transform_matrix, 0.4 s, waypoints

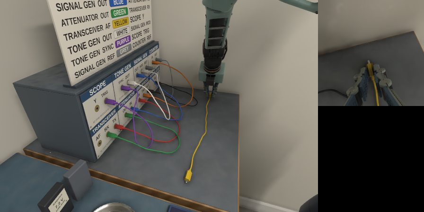R 542 -288 30, 16 -48 -86, -95 -32 0, 14. Camera 235 477 440, 54 -67 -51, -79 -62 -3
matrix: 0.280 -0.946 0.162 0.542 -0.815 -0.324 -0.480 -0.288 0.506 0.002 -0.862 0.030; gripper: 0.014

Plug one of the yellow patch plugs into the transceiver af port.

matrix: 0.435 -0.865 0.252 0.541 -0.748 -0.502 -0.433 -0.271 0.501 -0.001 -0.865 0.124; gripper: 0.000
